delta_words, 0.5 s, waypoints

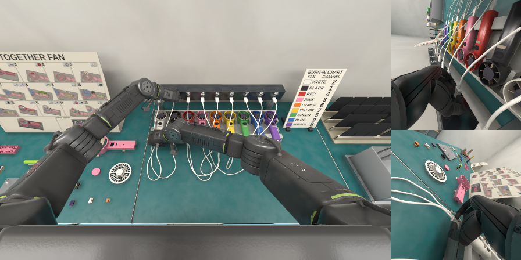R -176 649 349, -9 98 17, -99 -10 6, 2, tips 15 28 91, 15 49 92, 5 38 52, -9 36 47, -18 35 43. L -101 552 548, 3 78 63, -99 -5 11, 13, tips 14 -22 91, 15 -57 92, 5 -37 62, -8 -34 55, -18 -33 47. Base. Head 0 56. Camera 695, 0 83 56, 100 0 0

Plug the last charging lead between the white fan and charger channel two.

R up 2 away 2 tipaway 7 ccw 2 tipright 2 close 2t501508496i501492496m500500500r500500500l500500500 L down 1 away 1 close 1t500500500i500500500m500500501r500500500l501500503 B500501500
